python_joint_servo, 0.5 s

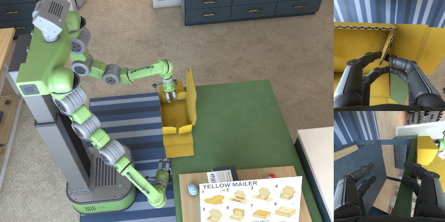R joints 44 17 28 21 105 -133 -76, 463 -289 745, 22 90 -38, 9 37 92, 65, tips 18 -41 147, 18 40 147, -18 39 146, -18 -41 147. L joints -11 -5 57 60 46 -131 -31, 539 112 841, 13 0 -99, -1 100 0, 0, tips 16 -9 139, 18 -22 144, -18 -6 139, -18 7 139. Torso joints 663. Base. Camera 472 -1213 2350, 1 63 -78, 100 -8 -5
right.servo_j([0.765, 0.292, 0.492, 0.361, 1.835, -2.328, -1.331])
right.gripper.move(0.065)
right.move_thumb(0.018, -0.041, 0.147)
right.move_index(0.018, 0.040, 0.147)
right.move_middle(-0.018, 0.039, 0.146)
right.move_ring(-0.018, -0.041, 0.147)
left.servo_j([-0.195, -0.096, 0.993, 1.050, 0.811, -2.292, -0.540])
left.gripper.move(0.000)
left.move_thumb(0.016, -0.009, 0.139)
left.move_index(0.018, -0.022, 0.144)
left.move_middle(-0.018, -0.006, 0.139)
left.move_ring(-0.018, 0.007, 0.139)
torso.move(0.663)
base.move(0.000, 0.000, 0.000)

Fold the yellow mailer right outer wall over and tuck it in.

right.servo_j([0.711, 0.042, 0.901, 0.433, 1.944, -2.489, -1.111])
right.move_index(0.018, 0.041, 0.147)
right.move_middle(-0.018, 0.042, 0.147)
left.servo_j([-0.196, -0.091, 0.976, 1.047, 0.797, -2.278, -0.549])
left.move_thumb(0.018, -0.026, 0.125)
left.move_index(0.018, 0.002, 0.135)
left.move_middle(-0.018, 0.007, 0.133)
left.move_ring(-0.018, -0.006, 0.133)
